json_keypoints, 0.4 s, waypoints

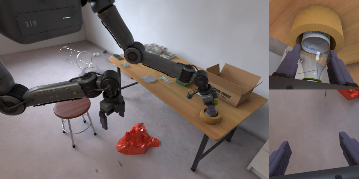R 315 61 607, 0 0 -100, 0 100 0, 94. L 620 523 543, 46 20 -86, -41 91 0, 52. Base. Camera 730 -292 1155, -52 63 -57, 76 65 2
{"right": {"points": [314.6, 60.6, 727.3, 314.6, 3.6, 607.3, 314.6, 117.6, 607.3]}, "left": {"points": [564.9, 497.9, 646.5, 605.2, 555.6, 542.7, 634.8, 489.5, 542.7]}, "base": [0.0, 0.0, 0.000]}

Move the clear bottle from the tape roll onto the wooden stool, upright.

{"right": {"points": [314.6, 60.6, 727.4, 314.7, 3.6, 607.4, 314.7, 117.6, 607.4]}, "left": {"points": [565.0, 498.0, 655.0, 605.9, 554.0, 551.2, 634.1, 491.0, 551.2]}, "base": [-0.1, 0.0, 0.000]}
